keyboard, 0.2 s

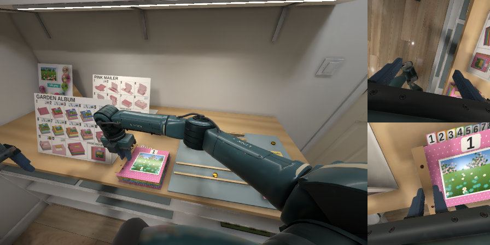R -247 436 329, 1 100 -2, 98 -1 -18, 19. L -424 292 127, -16 99 3, 18 -1 98, 108. Base. Camera 511, 0 61 80, 100 0 0

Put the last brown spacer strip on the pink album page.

R> f3 i1 x19
